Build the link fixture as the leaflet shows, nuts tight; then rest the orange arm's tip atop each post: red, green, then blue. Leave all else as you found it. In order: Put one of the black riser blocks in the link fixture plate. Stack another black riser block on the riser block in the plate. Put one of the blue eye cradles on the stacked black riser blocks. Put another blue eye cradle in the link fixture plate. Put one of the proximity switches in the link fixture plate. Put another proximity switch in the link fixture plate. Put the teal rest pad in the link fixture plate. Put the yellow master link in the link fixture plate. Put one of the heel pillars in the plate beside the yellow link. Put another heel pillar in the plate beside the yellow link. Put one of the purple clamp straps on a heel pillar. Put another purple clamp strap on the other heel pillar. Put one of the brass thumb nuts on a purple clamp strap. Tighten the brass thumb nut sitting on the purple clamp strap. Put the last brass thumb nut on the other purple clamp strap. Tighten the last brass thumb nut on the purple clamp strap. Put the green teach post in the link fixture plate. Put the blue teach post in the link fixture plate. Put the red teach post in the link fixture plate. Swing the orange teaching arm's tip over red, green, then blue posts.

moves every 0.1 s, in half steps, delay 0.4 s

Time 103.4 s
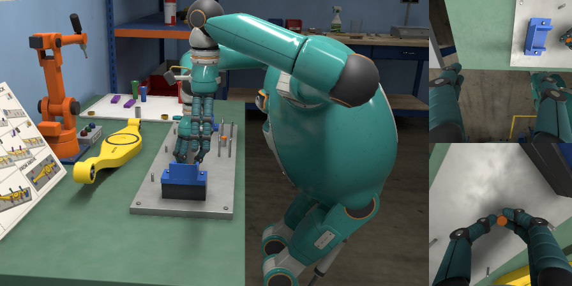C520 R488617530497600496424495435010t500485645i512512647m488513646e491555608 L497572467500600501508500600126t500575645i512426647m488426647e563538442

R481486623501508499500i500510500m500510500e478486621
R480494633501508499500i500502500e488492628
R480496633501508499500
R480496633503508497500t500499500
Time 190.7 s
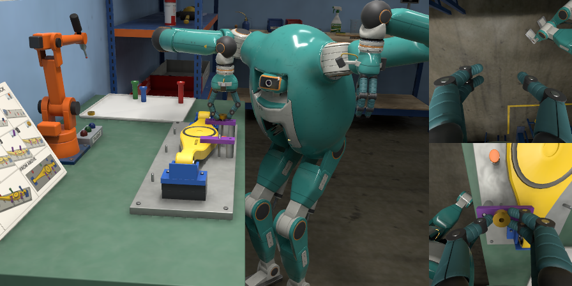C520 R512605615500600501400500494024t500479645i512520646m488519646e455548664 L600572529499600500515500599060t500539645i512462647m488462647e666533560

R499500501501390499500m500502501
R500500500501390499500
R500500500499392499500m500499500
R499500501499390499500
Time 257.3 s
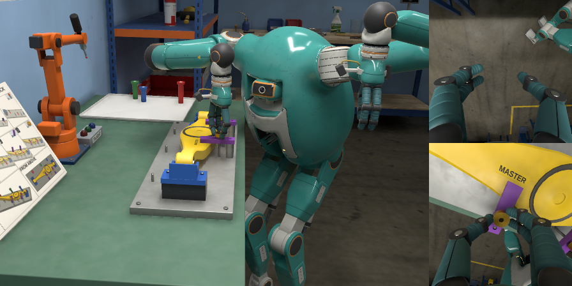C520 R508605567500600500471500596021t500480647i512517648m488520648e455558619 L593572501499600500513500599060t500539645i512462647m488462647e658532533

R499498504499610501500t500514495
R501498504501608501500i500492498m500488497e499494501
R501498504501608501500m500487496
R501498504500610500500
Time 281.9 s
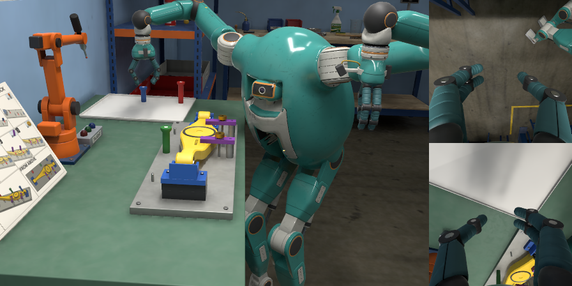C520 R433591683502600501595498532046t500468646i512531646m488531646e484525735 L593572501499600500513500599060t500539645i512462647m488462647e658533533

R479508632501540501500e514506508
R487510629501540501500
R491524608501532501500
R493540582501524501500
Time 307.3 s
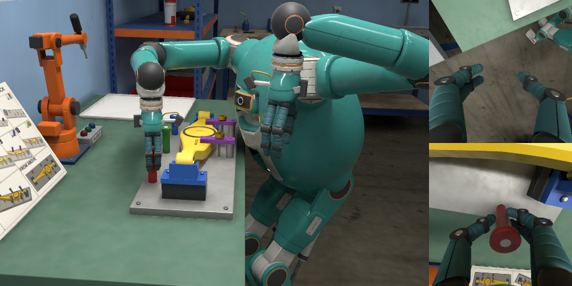C520 R462612520501600495519495402019t500483646i512517646m488520647e452554598 L535572455499600501546500589060t500539645i512462647m488462647e607533463

R464400554504502504500t500498500e487442543
R452412576506504506500e481444563
R445420589507504507500
R442422592507504507500e489440575
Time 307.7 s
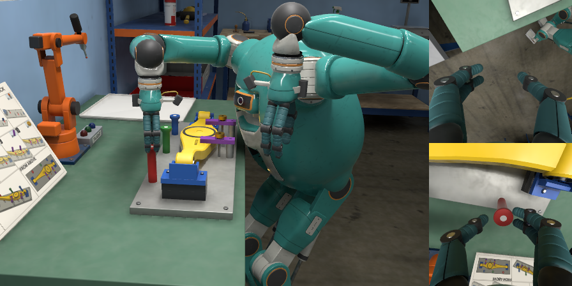C520 R461595522500600495518495402044t500469646i512530646m488531647e452547599 L535572455499600501546500589060t500539645i512462647m488462647e607533463

R442422592507504507500e499426579 Le501498501
R442422592507504507500e509426578
R441424593509506508500e514434575
R442422592509506508500m500499500e523434569
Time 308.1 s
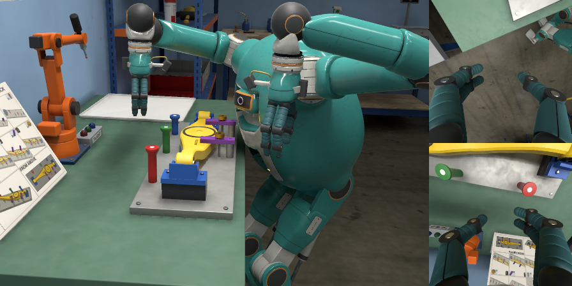C520 R450576540495600499516500401046t500468646i512531646m488531647e448535611 L535572455499600501546500589060t500539645i512462647m488462647e608533463

R441420593507504507500e531432566
R441424593507504507500e529446559
R442422592506504508500e524462550
R442422592507504507500e525466541
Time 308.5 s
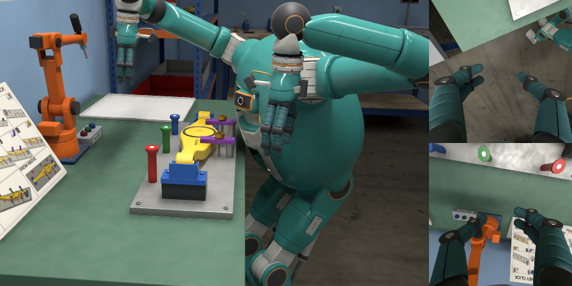C520 R437558560489599504512505401046t500468646i512531646m488531647e449520629 L535572455499600501546500589060t500539645i512462647m488462647e608533463

R441424593509506508500e526468533
R440422589507506510500e520474522
R437422586509504508500e516480510
R431432586509504508500e517480500
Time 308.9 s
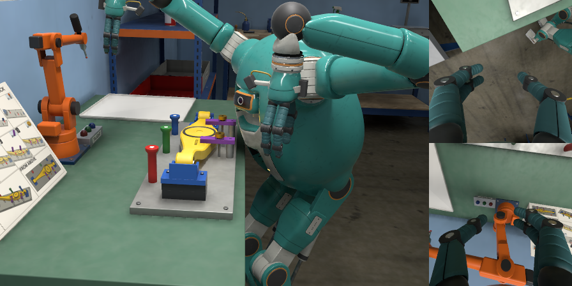C520 R424541581484598509509510401046t500468646i512531646m488531647e455508642 L535572455499600501546500589060t500539645i512462647m488462647e608533463

R425446589509504508500e514482494
R423464592510504510500e506494494
R418482594509506511500e496504496
R427496582509506508500
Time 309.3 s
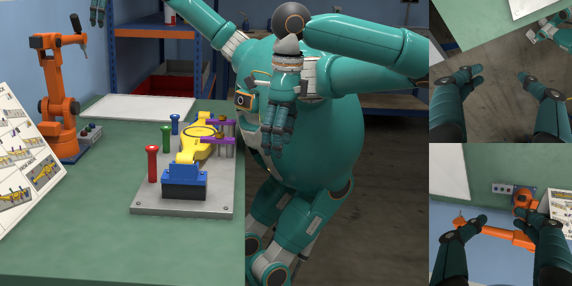C520 R411524601479597515504516401046t500468646i512531646m488531647e460502647 L535572455499600501546500589060t500539645i512462647m488462647e608533463

R447500560507504507500
R468502533
R486502512503500503500
hold
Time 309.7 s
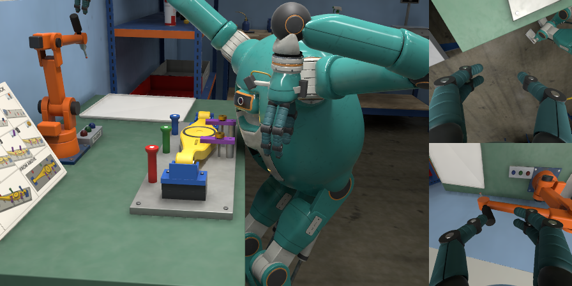C520 R394517622474594521499521402046t500468646i512531646m488531647e461501647 L535572455499600501546500589060t500539645i512462647m488462647e608533463

hold
hold
R500500500
hold
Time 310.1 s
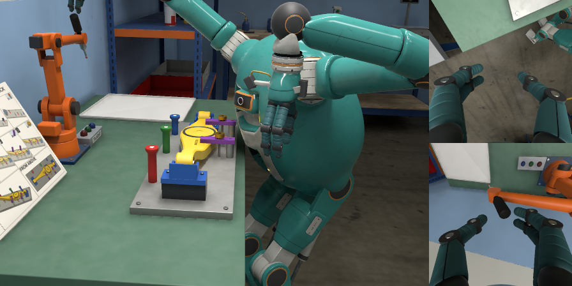C520 R388517629472593524498524403046t500468646i512531646m488531647e460502645 L535572455499600501546500589060t500539645i512462647m488462647e608533463

hold
R496510501t500501500i500499500
R492524506
R487540510
R483548512
R486540512
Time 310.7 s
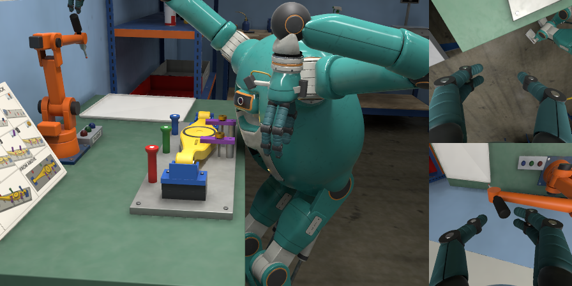C520 R388517629472593524498524403046t500468646i512531646m488531647e460502645 L535572455499600501546500589060t500539645i512462647m488462647e608533463

R492526506
R497512503
R500504500
hold
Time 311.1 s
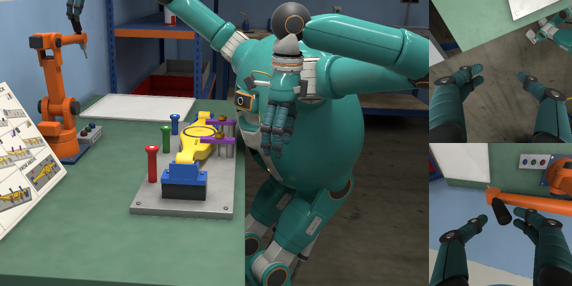C520 R385525631472593524498524403045t500469646i512530646m488531647e458506650 L535572455499600501546500589060t500539645i512462647m488462647e608533463

hold
Rt500505500i500496500m500495500
Rt500513500i500488500m500487500
Rm500487500
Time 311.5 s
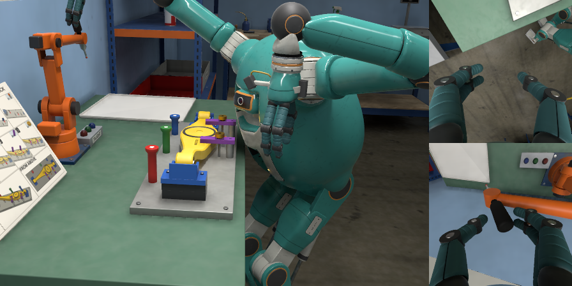C520 R384529631472593524498524403045t500469646i512530646m488531647e458507653 L535572455499600501546500589060t500539645i512462647m488462647e608533463

Rt500513499i500488500m500487499
Rt500506500i500489500m500497499
Rt500508497i500495498m500493497
Rt500516492i500490495m500486494
Rt500520491i500488494m500484494
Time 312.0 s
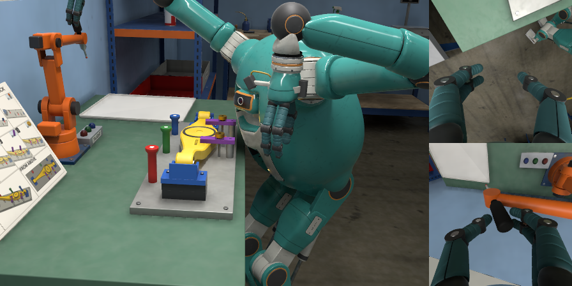C520 R384529631472593524498524403026t500479646i512522647m488521647e458507653 L535572455499600501546500589060t500539645i512462647m488462647e608533463

R500500500t500520491i500486494m500483494
Rt500521491i500484494m500481493
Rt500524489i500482493m500479492
Rt500526487i500480492m500477491
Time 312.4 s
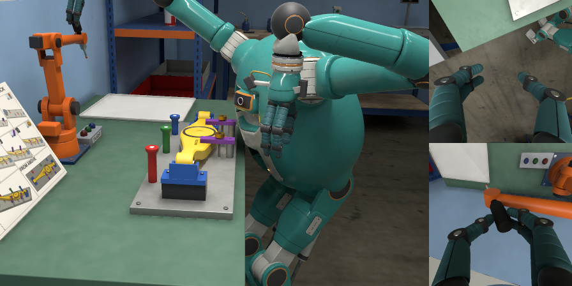C520 R384529631472593524498524403020t500482645i512519646m488519647e458507653 L535572455499600501546500589060t500539645i512462647m488462647e608533463

Rm500478491
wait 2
R513498498500506500500
R528500499499514501500
R551510505494524503500e519492549
R572522511489534503500
R587538519480538503500
R591550524476538505500
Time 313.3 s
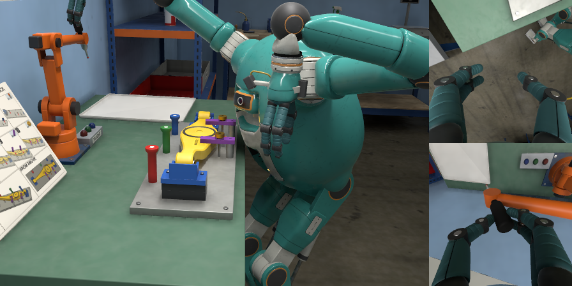C520 R386529631473593525494525403019t500482645i512518646m488519647e458507653 L535572455499600501546500589060t500539645i512462647m488462647e608533463

R595552516479540505500
R598548502480540503500
R600542485483540503500e529514550
R597538474487540502500e522502529
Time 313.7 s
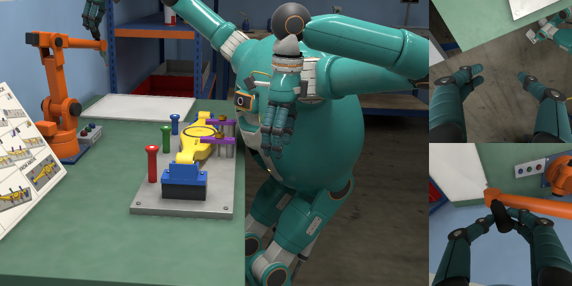C520 R402535633475594521470514405019t500483645i512518646m488519647e463508668 L535572454499600501546500589060t500539645i512462647m488462647e608533463

R595532461492542500500
R592528450494542497500
R585520437497542494500
R579510426497542492500t500523489i500478491m500477491
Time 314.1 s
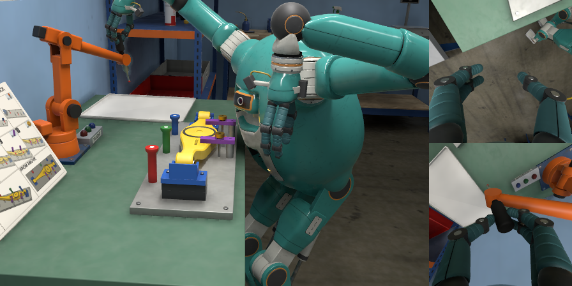C520 R422545631476596515444499417019t500483645i512519646m488519647e470513684 L535572455499600501546500589060t500539645i512462647m488462647e608533463

R573508418497542492500e486456431
R568506412498542490500e489454422
R560504408498542490500e488460414
R556504404498542490500e481476410
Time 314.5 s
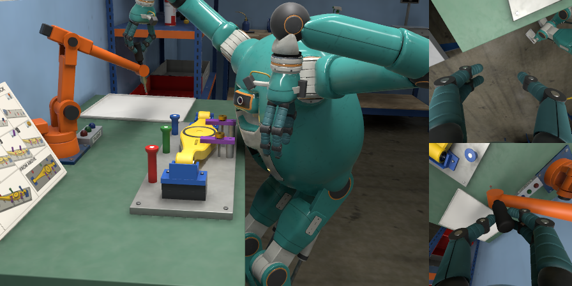C520 R440550619482597518421496439018t500484644i512520646m488519647e470510681 L535572455499600501546500589060t500539645i512462647m488462647e608533463

R549502400496542490500e477488409
R542502396494542489500e484490407
R533502393494540489500e492488407
R528502393496538487500e497494405
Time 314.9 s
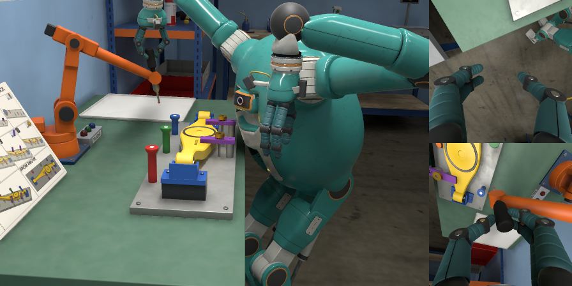C520 R453552599493598520406500467018t500485644i512520646m488519647e466501664 L535572455499600501546500589060t500539645i512462647m488462647e607533463

R520500389494538489500e492508407
R515502389493538490500e488522411
R509500387491538489500e497520411
R506500387491538489500i500476490
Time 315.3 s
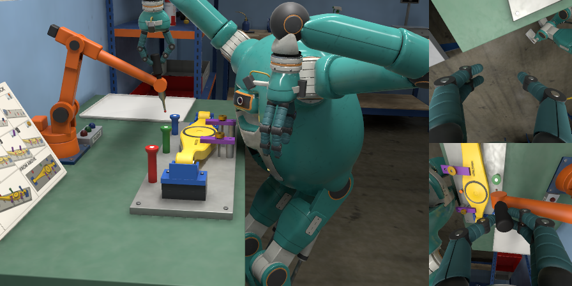C520 R460552577505598517400506498018t500485644i512520646m488519647e463499644 L535572455499600501546500589060t500539645i512462647m488462647e607533463

R501500387490536490500
R495502387490536490500
R489502393490534490500
R487502404489528492500
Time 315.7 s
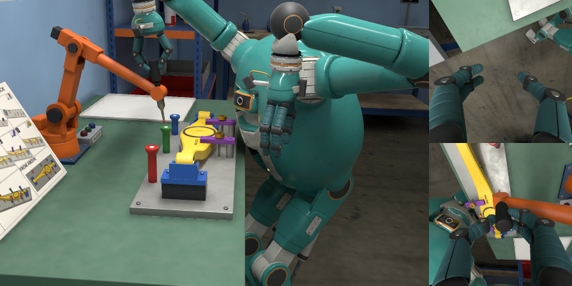C520 R461553554516598510404513526018t500485645i512520646m488519646e462501624 L535572455499600501546500589060t500539645i512462647m488462647e607533463

R490500427490520493500
R498500453493512496500
R504498473494506497500
R507498484
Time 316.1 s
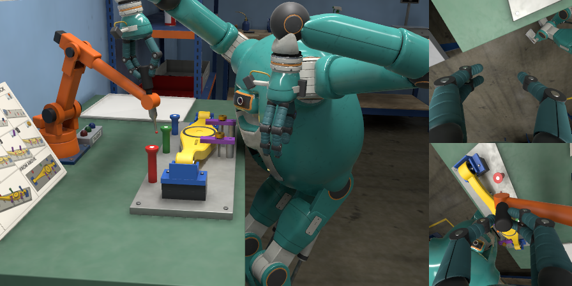C520 R457553532522597499415520549017t500485645i512520646m488518646e464507605 L535572455499600501546500589060t500539645i512462647m488462647e607533463

R510498490497500497500
hold
hold
R513504490497498500500
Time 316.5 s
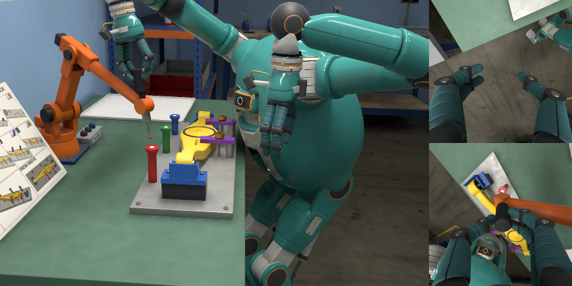C520 R455553524524597495420522556017t500485645i512520646m488518646e467512596 L535572455499600501546500589060t500539645i512462647m488462647e607533463

R514510488499498501500
R517518486500500503500e506496494
R519522483503500503500e511498488
R518518484501498501500
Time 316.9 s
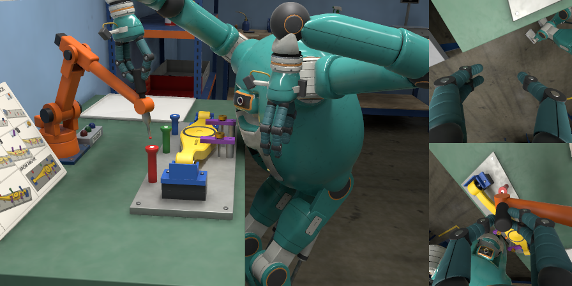C520 R455553524524597495420522556017t500485645i512520646m488518646e467512595 L535572455499600501546500589060t500539645i512462647m488462647e608533463

R515514487499498501500
R513508490
hold
hold
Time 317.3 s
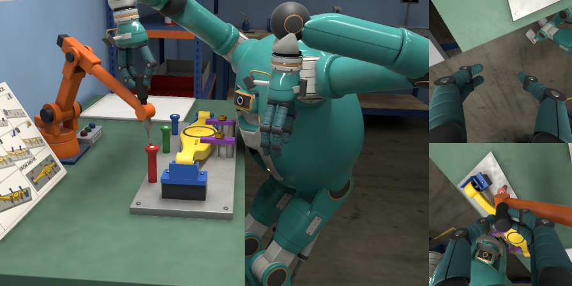C520 R457557522520598498419518556017t500485645i512520646m488518646e468512594 L535572455499600501546500589060t500539645i512462647m488462647e608533463

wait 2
R508496494
R506490497497498494500
R504480510494496492500t500521489i500475489m500479492
R505474530494490492500
R511476558496482496500
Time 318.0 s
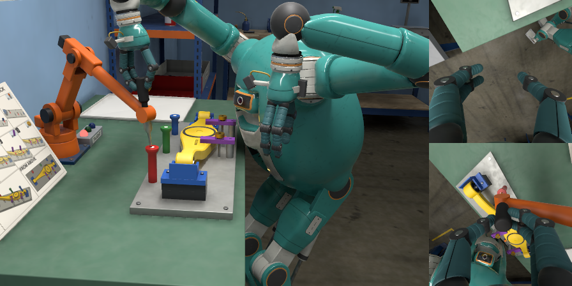C520 R457558522519598498419517556017t500485645i512520646m488518646e468511594 L535572455499600501546500589060t500539645i512462647m488462647e608533463

R514486583499476501500t500525488i500479491m500483494
R513494599500470503500e478466595
R506500609503468506500i500482492m500487495
R498504612504466507500
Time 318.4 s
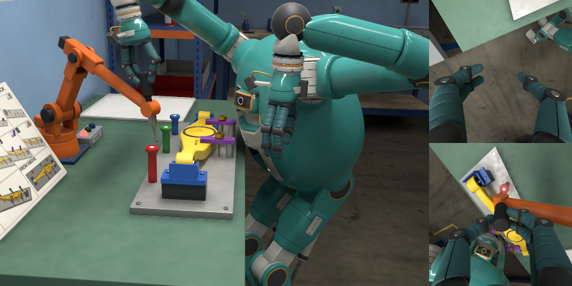C520 R459555526523597497417522551017t500482645i512517646m488515646e466510598 L536572454499600501546500589060t500539645i512462647m488462647e608533463

R492508612503466508500
R488510608503466508500e491496594
R484512604502466510500e495498589
R486516581502474510500e499502571
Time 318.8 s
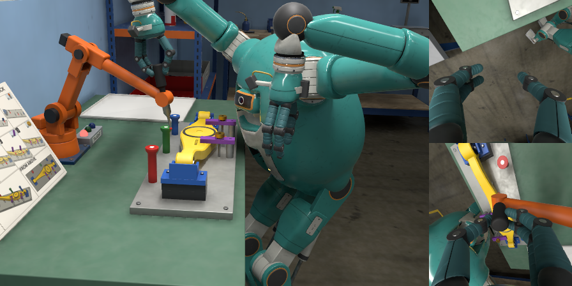C520 R465554547521598502407519531017t500480646i512515645m488513646e462503617 L536572455499600501546500589060t500539645i512462647m488462647e608533463

R491520555502482510500
R495524528502490510500
R502522510502496510500
R506520503502498507500t500528487
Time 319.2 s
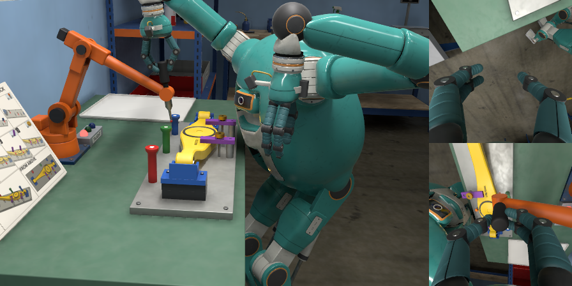C520 R465556569513599507401513507017t500480646i512515645m488513646e460502638 L536572455499600501546500589060t500539645i512462647m488462647e608533463

R506514500501500504500
R504508499
hold
Ri500479491m500484493
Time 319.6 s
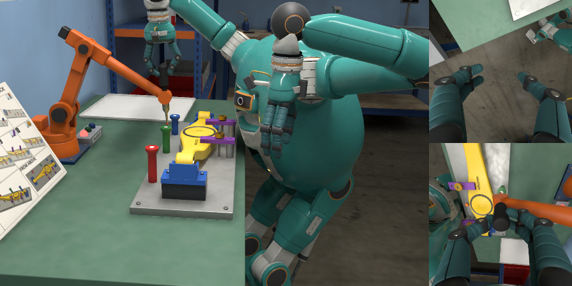C520 R464561574505599509400505501017t500482645i512517646m488515646e460502644 L535572455499600501546500589060t500539645i512462647m488462647e607533463

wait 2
R497496500500500497500
R493488502500498494500
R490476510500496492500
R489470526498492490500
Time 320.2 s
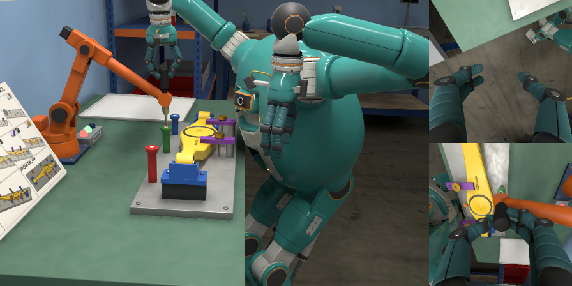C520 R465562574504600509400504501017t500483645i512518646m488516646e460502644 L535572455499600501546500589060t500539645i512462647m488462647e607533463

R497478555498482490500
R509488583500474492500
R513498599501468493500e513514587
R518504606503466494500
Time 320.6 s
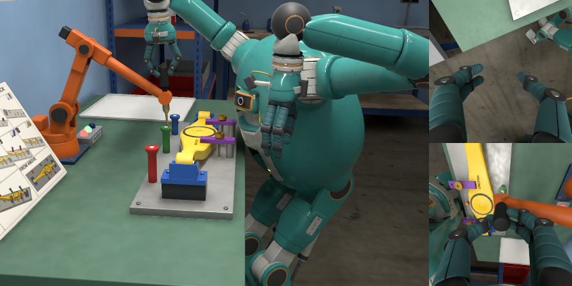C520 R464560575508599509400508500017t500482645i512518646m488515646e459503645 L536572455499600501546500589060t500539645i512462647m488462647e608533463

R516510610503466494500t500522488i500475490m500481493
R511514607503468494500
R507518590503474497500
R509522572501480499500
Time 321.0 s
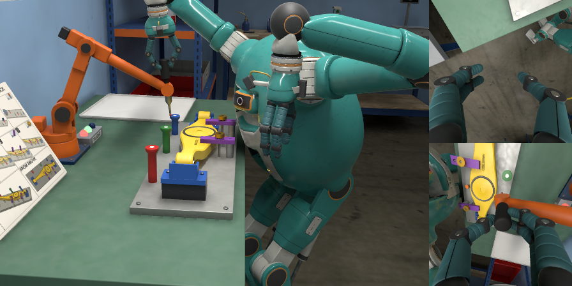C520 R464557591511599510402513482017t500485645i512520646m488517646e461506660 L535572455499600501546500589060t500539645i512462647m488462647e608533463

R512524545500488503500
R515524522500496503500
R514518511500500503500
R513512507
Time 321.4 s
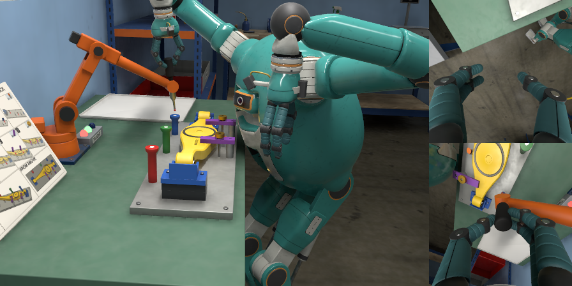C520 R465560612509599513409514461017t500485645i512520646m488518646e466513679 L535572455499600501546500589060t500539645i512462647m488462647e608533463

hold
hold
R507502504
hold
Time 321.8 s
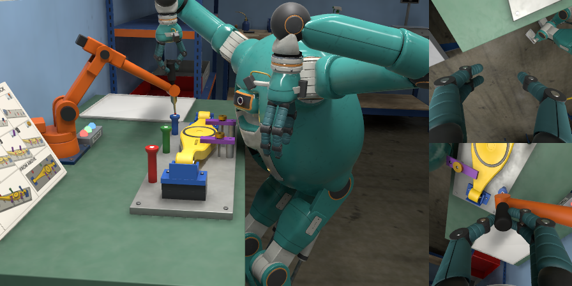C520 R467565618505599512411510456017t500485645i512520646m488518646e468517685 L535572455499600501546500589060t500539645i512462647m488462647e608533463

hold
R501500501500500500500
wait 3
R500500500500500500500
hold
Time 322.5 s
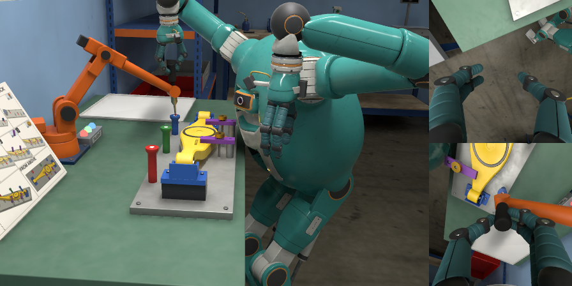C520 R467566618504599511410508456017t500484645i512520646m488517646e469517686 L535572455499600501546500589060t500539645i512462647m488462647e608533463

hold
hold
R500500500500500500500
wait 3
Rt500520491i500481493m500486495
R506500503501500499500t500508497i500493498m500495499
R509502505503500494500t500499500i500501500m500501500
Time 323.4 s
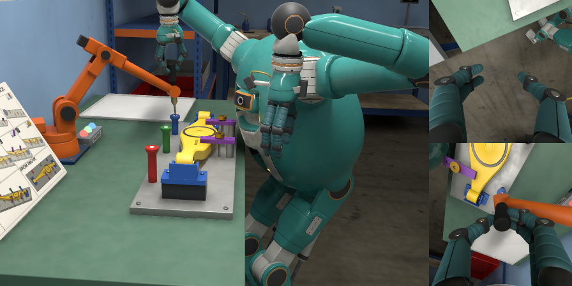C520 R466566618503599511410508456017t500483645i512519646m488516646e469517686 L535572455499600501546500589060t500539645i512462647m488462647e608533463

R509502505t500498500i500501500m500501500
Rt500496500i500501500m500502500
Rt500495500i500501499m500502499
Rt500488500i500509499m500510499
Rt500480501i500519500m500520499
Rt500482501i500522500m500523499
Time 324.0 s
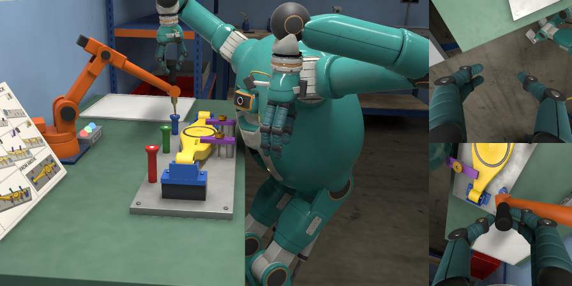C520 R467566618505599512411510456023t500482645i512523646m488521647e469517686 L535572455499600501546500589060t500539645i512462647m488462647e608533463

Rt500488500i500511500m500512500
Ri500501500m500503500
Ri500496500m500498500
hold
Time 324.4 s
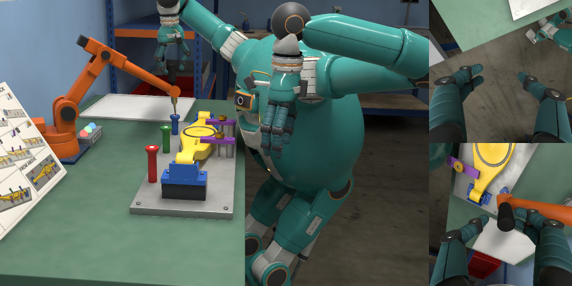C520 R468566619506599512411510456051t500467646i512536646m488534646e469517686 L535572455499600501546500589060t500539645i512462647m488462647e608533463

R500498500i500498500
hold
R499492499
R500484497
R499472496
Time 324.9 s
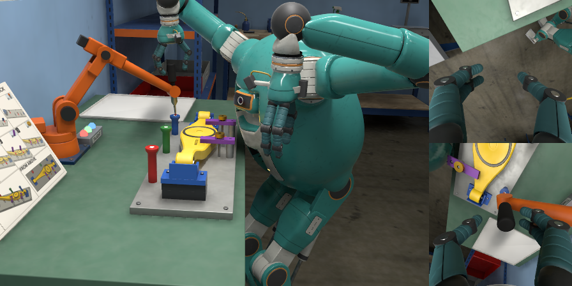C520 R468566619506599512411510456065t500459646i512541646m488541646e469517686 L535572455499600501546500589060t500539645i512462647m488462647e608533463

R494460497
R486458509
R478466523
R465480542
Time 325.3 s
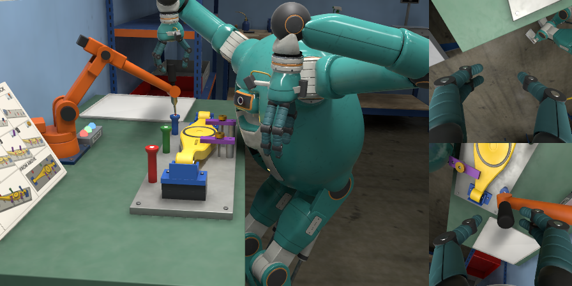C520 R468563618506599512411511456065t500459646i512541646m488541646e469517685 L535572455499600501546500589060t500539645i512462647m488462647e608533463

R454494559
R453502563
R457504559
R468502542
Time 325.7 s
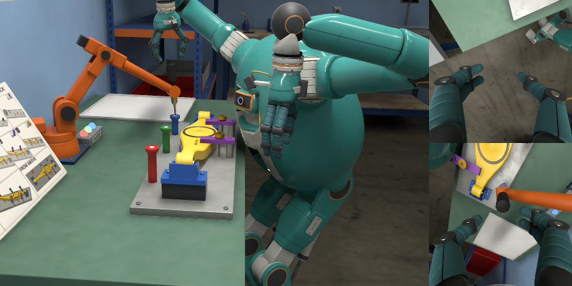C520 R464555622506599512411510456065t500459646i512541646m488541646e469516686 L535572455499600501546500589060t500539645i512462647m488462647e608533463

R481500526
R490500513
hold
hold
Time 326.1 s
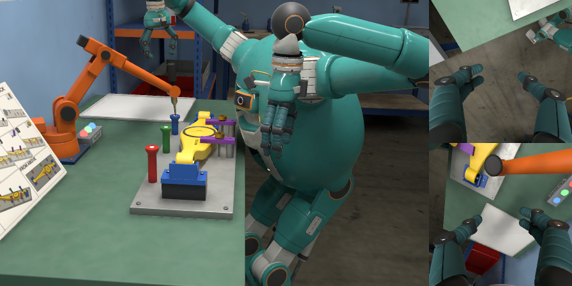C520 R454555635506599512411511456065t500459646i512541646m488541646e474522694 L535572455499600501546500589060t500539645i512462647m488462647e608533463

hold
hold
hold
hold
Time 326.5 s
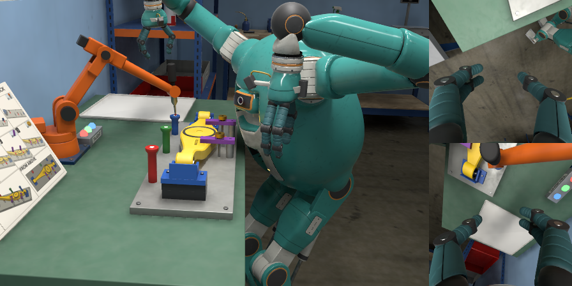C520 R452555637506599512411510456065t500459646i512541646m488541646e475523696 L535572455499600501546500589060t500539645i512462647m488462647e608533463

hold
hold
hold
hold
